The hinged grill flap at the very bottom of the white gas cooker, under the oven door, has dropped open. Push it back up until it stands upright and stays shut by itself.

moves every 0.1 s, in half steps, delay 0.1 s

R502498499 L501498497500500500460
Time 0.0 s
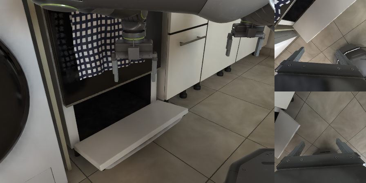C528 R615578470500600500600500497110e643550408 L501576408500600500600500497110e474499343

L504524498506494504460
L509566505517482508460
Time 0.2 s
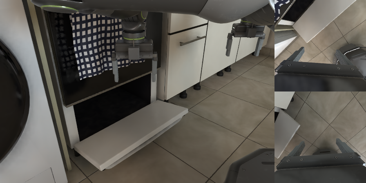C528 R615578470500600500600500497110e643550408 L502579408499600501600501499110e474504342

L514592507524476509500
L517598508527474510460
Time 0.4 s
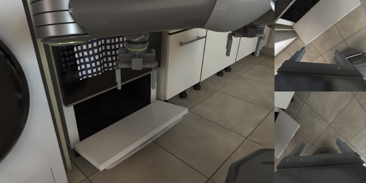C528 R615578470500600500600500497110e643550408 L503589409495599510600504509088e476523337

L517596508527474510460
L515598509527474510460
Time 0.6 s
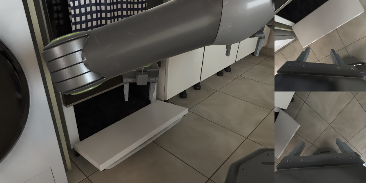C528 R615578470500600500600500497110e643550408 L505600410491598519598506519059e482541332

L514598507525474511460
L514598507525474511460
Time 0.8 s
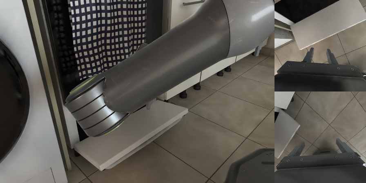C528 R615578470500600500600500497110e643550408 L506611411485595527595507529030e493558326

L512596508525474511470
L512596508527474510500
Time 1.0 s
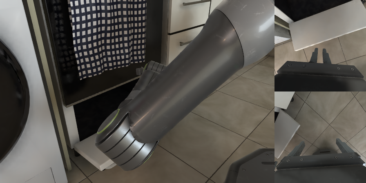C528 R615578470500600500600500497110e643550408 L508622412478592533592507539001e506570322

L512596508527476510500
L514598507526476512500
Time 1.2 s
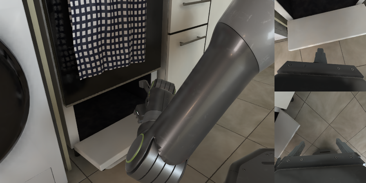C528 R615578470500600500600500497110e643550408 L509632413472587540587506549000e518578318

L513596505526474512500
L511590506525476511500
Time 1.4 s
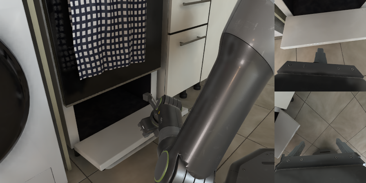C528 R615578470500600500600500497110e643550408 L511643413464582544582505558000e531584317

L511582504524478509500
L511570504520482506500
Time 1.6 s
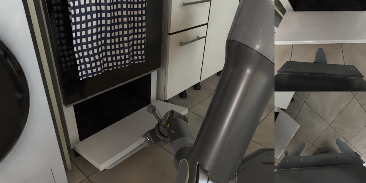C528 R615578470500600500600500497110e643550408 L512653414457577548576502565000e540587318

L506546504513488505500
L503518501
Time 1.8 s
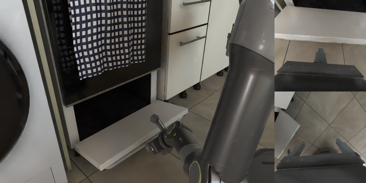C528 R615578470500600500600500497110e643550408 L513659414454573550573500569000e544589320

hold
hold
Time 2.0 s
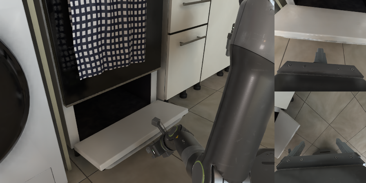C528 R615578470500600500600500497110e643550408 L513659414453573550573500569000e544589320

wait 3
L497496499
hold
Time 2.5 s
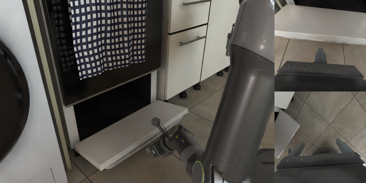C528 R615578470500600500600500497110e643550408 L513659414453573550573500569000e544589320

hold
L499500503
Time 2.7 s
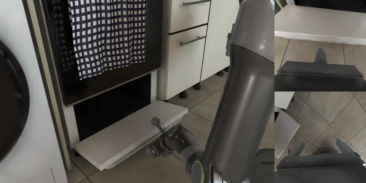C528 R615578470500600500600500497110e643550408 L513659414453573550573500569000e544589320

L487510515
L475520527
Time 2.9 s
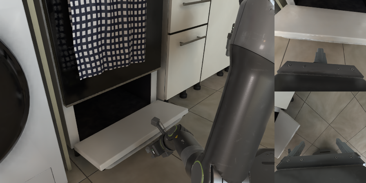C528 R615578470500600500600500497110e643550408 L512659415453573550573500569000e543589322

L468522535
L468512535
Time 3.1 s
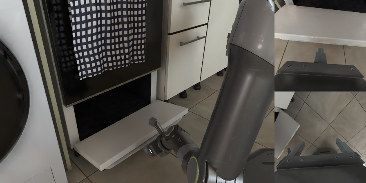C528 R615578470500600500600500497110e643550408 L509662418453573550573500569000e540589327

L472482530
L480448523501500502500
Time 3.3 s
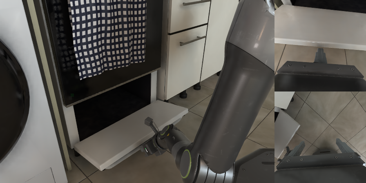C528 R615578470500600500600500497110e643550408 L505663422453573550573500569000e538589330

L474414530
L463392539507502506500
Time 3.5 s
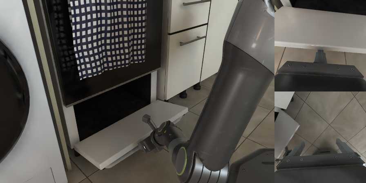C528 R615578470500600500600500497110e643550408 L504657423453574549572500569000e535588328

L455390550
L450400554505500506500
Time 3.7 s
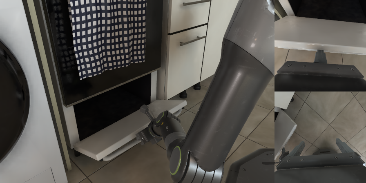C528 R615578470500600500600500497110e643549408 L501646426453572550573499569000e529586329

L444406561505500506500
L442410566504500505500
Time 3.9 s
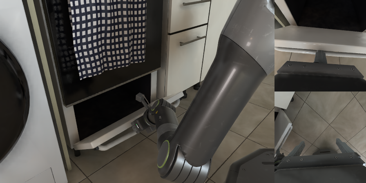C528 R615578470500600500600500497110e643549408 L496637431452571551572500569000e522583333

L436418571504500505500
L435428574507502506500
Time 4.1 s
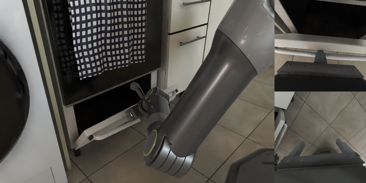C528 R615578470500600500600500497110e643550408 L490628438451571551572500569000e515580339

L437444569
R501498497 L443454563507500506500
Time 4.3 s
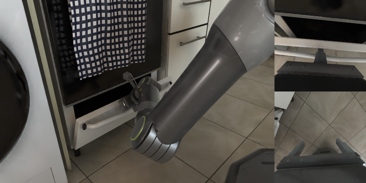C528 R615578470500600500600500497110e643550408 L483623445451570552573500569000e510576345

L454464552
L465474543
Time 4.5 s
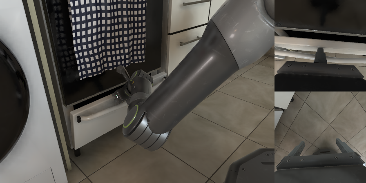C528 R615578470500600500600500497110e643550408 L477619451450569553572500569000e508574350

L473484532
L480492523
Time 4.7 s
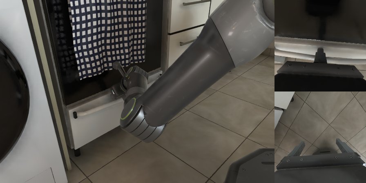C528 R615578470500600500600500497110e643550408 L473617456449568554572500569000e507573354

L490496511
L489496509
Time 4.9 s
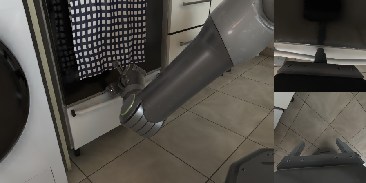C528 R615578470500600500600500497110e643550408 L473617456450568553572499569000e507573355

hold
R502498499
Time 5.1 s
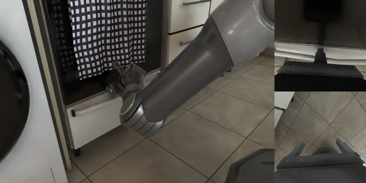C528 R615578470500600500600500497110e643550408 L473617456450568553572499569000e507573355

L492492506502500504540
L506476493502500504540
L524456476503500503540
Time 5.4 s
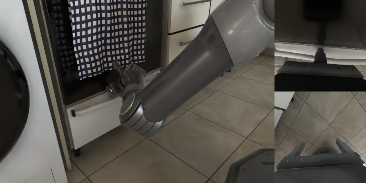C528 R615578470500600500600500497110e643550408 L473617456450568553572500569000e507573355

L544454453503500501540
R501498497 L553454443501500502540
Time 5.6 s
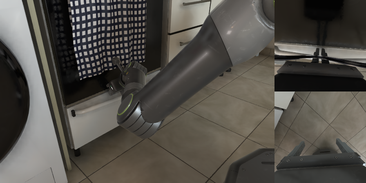C528 R615578470500600500600500497110e643550408 L476612453449567554573499569022e505572349

L557458437501500502540
L558464436500500500540
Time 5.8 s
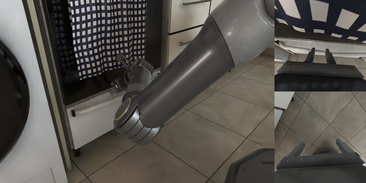C528 R615578470500600500600500497110e643550408 L482607447449567554573500569050e504572342

L560468435500500500540
L558472440500500500538
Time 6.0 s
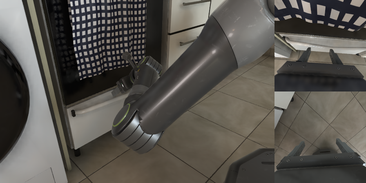C528 R615578470500600500600500497110e643550408 L487604441449567554573500569072e504572339

L535482462
hold
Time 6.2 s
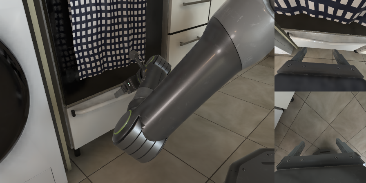C528 R615578470500600500600500497110e643550408 L494600434449567555573499569108e506573333

L501500497
hold
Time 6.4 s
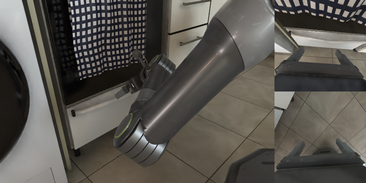C528 R615578470500600500600500497110e643550408 L494600433449567554573500569110e506573333

L502498499
hold
L504498498
hold
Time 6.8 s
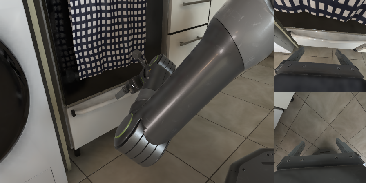C528 R615578470500600500600500497110e643550408 L494600433449567554573500569110e506573333

L502498499
hold
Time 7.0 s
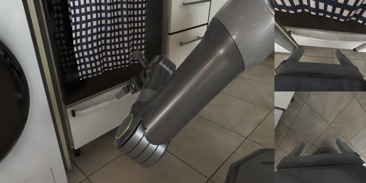C528 R615578470500600500600500497110e643550408 L495600433449567554573500569110e506573333

hold
hold
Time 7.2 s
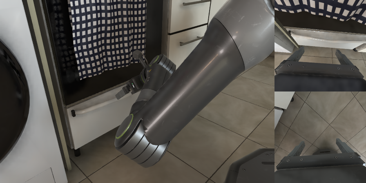C528 R615578470500600500600500497110e643550408 L495600433449567554573500569110e506573333

hold
hold
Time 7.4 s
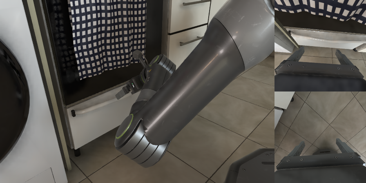C528 R615578470500600500600500497110e643550408 L495600433449567554573500569110e506573333

hold
hold
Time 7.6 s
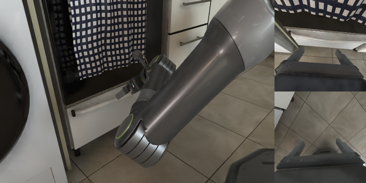C528 R615578470500600500600500497110e643550408 L495600433449567554573500569110e506573333

done
